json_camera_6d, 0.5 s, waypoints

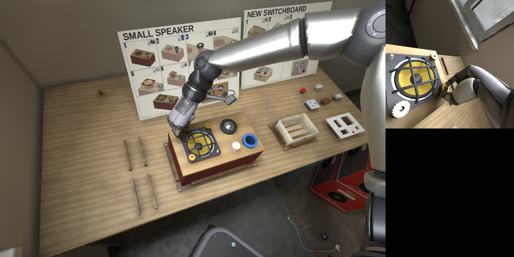R -32 10 563, -10 52 85, -64 62 -45, 5, tips 11 27 104, 13 50 104, 5 37 53, -8 36 47. Base. Camera 630, 9 -52 -85
{"arm": {"position": [-0.032, 0.010, 0.563], "rotation": [0.763, 0.587, -0.271, -0.639, 0.623, -0.451], "gripper": 0.005, "thumb": [0.011, 0.027, 0.104], "index": [0.013, 0.050, 0.104], "middle": [0.005, 0.037, 0.053], "ring": [-0.008, 0.036, 0.047]}, "base": [0.000, 0.000, 0.000]}

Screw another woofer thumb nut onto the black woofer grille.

{"arm": {"position": [-0.031, 0.012, 0.562], "rotation": [0.766, 0.583, -0.270, -0.636, 0.625, -0.453], "gripper": 0.008, "thumb": [0.011, 0.024, 0.104], "index": [0.013, 0.053, 0.104], "middle": [0.005, 0.037, 0.052], "ring": [-0.008, 0.036, 0.047]}, "base": [0.000, 0.000, 0.000]}
